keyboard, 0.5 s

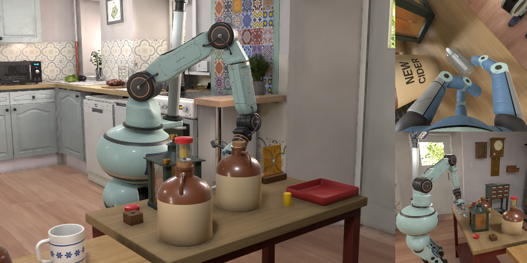R 92 458 1707, -41 76 -50, 48 65 59, 44, tips 0 28 102, 27 15 149, -28 16 150. Base. Camera 498, 0 16 99, 100 1 0

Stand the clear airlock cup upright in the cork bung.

> r34 x2
